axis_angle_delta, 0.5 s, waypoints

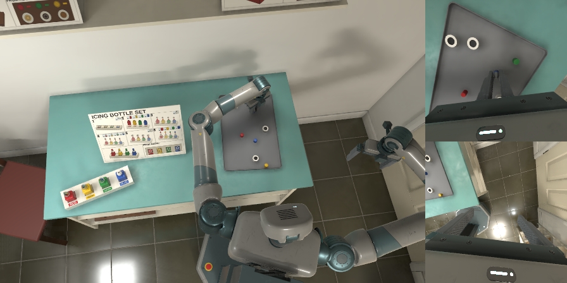R 481 -321 319, 0 0 -100, 0 -100 0, 128. L 728 184 49, 0 0 -100, 78 -63 0, 17. Base. Camera -121 212 1659, 36 8 -93, 27 -96 2

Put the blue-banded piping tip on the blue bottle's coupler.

right position: -0.1 0.1 0.1; rotation: -0.69 -0.72 0.02 0.1
left position: -16.7 11.4 4.1; rotation: -0.38 0.93 -0.04 0.3; gripper: 0.0
base: 0.0 0.0 0.0
